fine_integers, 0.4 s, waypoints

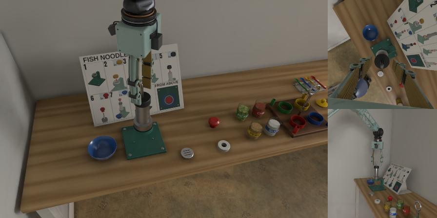R 809 432 291, 0 0 -100, 82 -57 0, 76. Camera 214 533 802, 68 -21 -70, -26 -97 3
80949,43247,29139,-27863,-14477,-97,7584

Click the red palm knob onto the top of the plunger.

81417,37301,30327,-26421,-17014,8,7268
